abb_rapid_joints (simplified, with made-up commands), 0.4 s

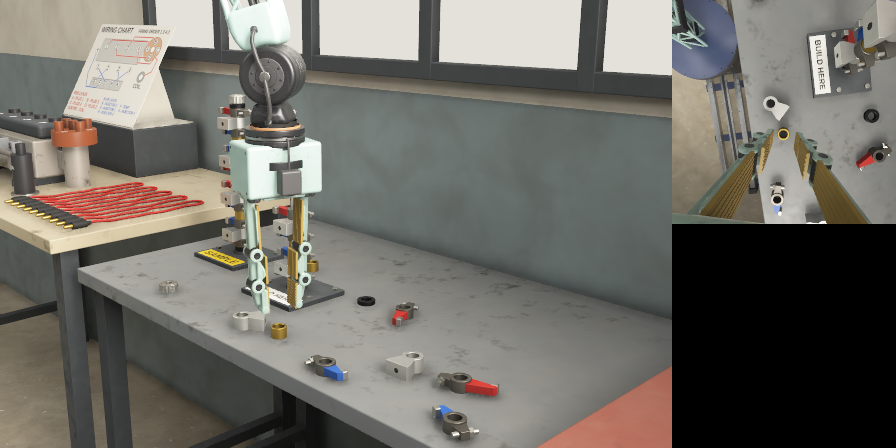R joints 52 50 115 1 16 54, 463 -543 792, 0 0 -100, 96 -28 0, 42. Torso joints 162. Camera -299 -1497 1227, 66 71 -26, 73 -68 -1
MoveAbsJ [51.5,50.1,114.5,0.8,15.6,53.7], v10, fine, tool0;
g_MoveTo 41.7;
Set_torso [161.6];

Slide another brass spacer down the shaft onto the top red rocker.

MoveAbsJ [51.6,53.0,114.0,0.5,13.1,54.0], v100, fine, tool0;
